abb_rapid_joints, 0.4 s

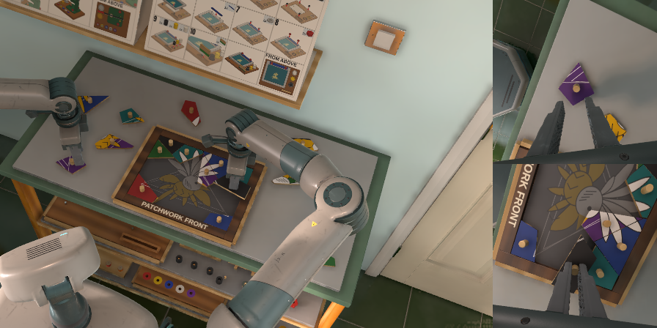R joints 108 25 -114 94 -74 73 -40, 635 -120 79, 0 0 -100, 97 22 0, 12. L joints 113 54 -120 113 99 -74 -3, 551 316 68, 0 -2 -100, 85 53 0, 36. Torso joints 601. Base. Camera -192 -312 1451, 54 11 -83, 34 -93 10
T_ROB_R: MoveAbsJ [108.3,25.4,-114.4,94.1,-74.3,72.9,-40.1], vmax, fine, tool0;
T_ROB_R: g_MoveTo 11.5;
T_ROB_L: MoveAbsJ [113.3,53.6,-119.7,113.3,98.7,-74.2,-3.2], vmax, fine, tool0;
T_ROB_L: g_MoveTo 35.7;
Set_torso [601.4];
Set_base [0.0,0.0,0.0];

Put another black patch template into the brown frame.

T_ROB_R: MoveAbsJ [107.4,23.7,-113.6,93.5,-74.5,72.7,-42.3], vmax, fine, tool0;
T_ROB_R: g_MoveTo 0.0;
T_ROB_L: MoveAbsJ [112.9,56.4,-120.7,113.7,97.0,-75.0,-5.1], vmax, fine, tool0;
